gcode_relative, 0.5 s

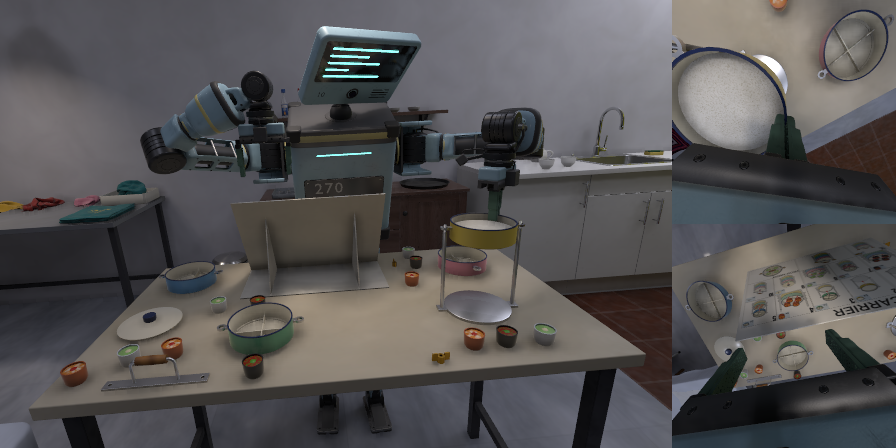R 319 -223 1164, 0 -1 -100, 0 100 -1, 110. L 457 336 1042, 1 -1 -100, -67 74 -1, 2. Base. Camera 1261 -93 1287, -96 5 -29, 7 100 -5

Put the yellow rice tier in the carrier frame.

T2 G91 G1 X0.6 Y-0.3 Z-12.6 A0.0 B0.0 C0.0 S0.0
